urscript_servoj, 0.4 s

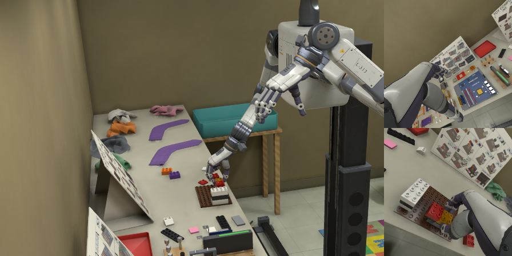R joints -4 42 -50 114 -13 -61 70, 357 -183 58, 1 1 -100, 100 -4 1, 26, tips 14 26 124, 24 67 125, 6 67 124, -10 43 56, -22 42 51. L joints -45 66 90 132 92 -98 18, 309 451 537, 0 0 -100, -100 0 0, 96, tips 15 12 123, 21 -106 124, 4 -106 125, -13 -107 122, -28 -104 102. Torso joints 856. Base. Camera 715 1605 948, -14 -93 -34, -98 17 -7
servoj([-0.0649, 0.7408, -0.8785, 1.9980, -0.2199, -1.0562, 1.2193]) # right
rq_move(187) # right
set_thumb([0.014, 0.026, 0.124]) # right
set_index([0.024, 0.067, 0.125]) # right
set_middle([0.006, 0.067, 0.124]) # right
set_ring([-0.010, 0.043, 0.056]) # right
set_little([-0.022, 0.042, 0.051]) # right
servoj([-0.7789, 1.1555, 1.5646, 2.2960, 1.6113, -1.7050, 0.3124]) # left
rq_move(0) # left
set_thumb([0.015, 0.012, 0.123]) # left
set_index([0.021, -0.106, 0.124]) # left
set_middle([0.004, -0.106, 0.125]) # left
set_ring([-0.013, -0.107, 0.122]) # left
set_little([-0.028, -0.104, 0.102]) # left
set_torso([0.856])
set_base([0.000, 0.000, 0.0000])

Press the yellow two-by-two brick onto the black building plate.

servoj([-0.0627, 0.7383, -0.8792, 1.9922, -0.2131, -1.0584, 1.2144]) # right
rq_move(225) # right
set_thumb([0.015, 0.034, 0.122]) # right
set_index([0.023, 0.063, 0.124]) # right
set_middle([0.006, 0.063, 0.123]) # right
servoj([-0.7794, 1.1609, 1.5634, 2.2940, 1.6109, -1.7043, 0.3154]) # left
set_base([0.000, 0.000, 0.0001])
